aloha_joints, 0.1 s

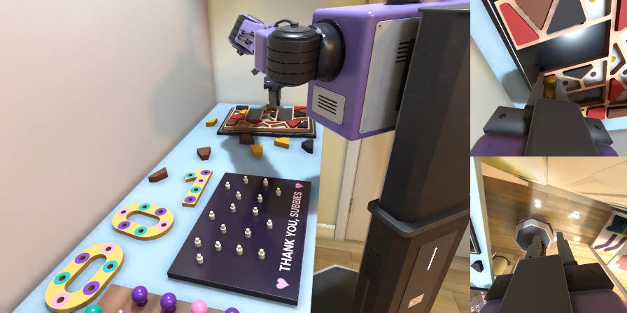R joints 163 0 -21 134 20 -35 -9, 353 -349 143, 0 0 -100, -21 -98 0, 33. L joints 95 -1 59 52 -42 -82 -79, 595 0 55, 0 0 -100, -50 87 0, 23. Torso joints 741. Base. Camera -458 569 473, 82 -29 -49, -37 -93 -6
[1.663, -0.019, 1.032, 0.907, -0.731, -1.438, -1.387, 0.24, 2.846, 0.003, -0.360, 2.344, 0.353, -0.607, -0.150, 0.35, 0.741, 0.000, 0.000, 0.000]

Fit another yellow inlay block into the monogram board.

[1.648, -0.026, 1.025, 0.896, -0.740, -1.424, -1.394, 0.00, 2.846, 0.003, -0.360, 2.344, 0.353, -0.607, -0.150, 0.35, 0.741, 0.000, 0.000, 0.000]
